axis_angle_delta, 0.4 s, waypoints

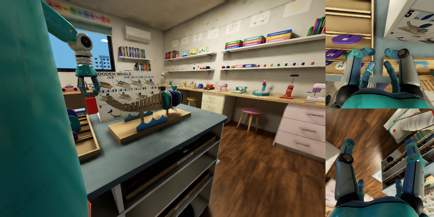R 371 -196 1179, 0 0 -100, 0 100 0, 126, tips 0 -73 123, 72 0 123, 0 72 123, -72 0 123. L 186 695 1003, 1 -1 -100, 65 76 0, 32, tips 0 23 123, 23 0 123, 0 -23 123, -23 0 124. Base. Head 52 17. Camera 134 73 1088, 59 75 -30, 78 -62 0

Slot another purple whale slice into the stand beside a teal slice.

right position: 0.0 0.0 0.0
left position: -1.2 0.7 -0.1; rotation: 0.08 0.11 -0.99 4.2; gripper: 3.3; thumb: 0.0 -0.1 -0.1; index: 0.0 0.0 0.0; ring: 0.0 0.0 0.0
base: 0.0 0.0 0.0
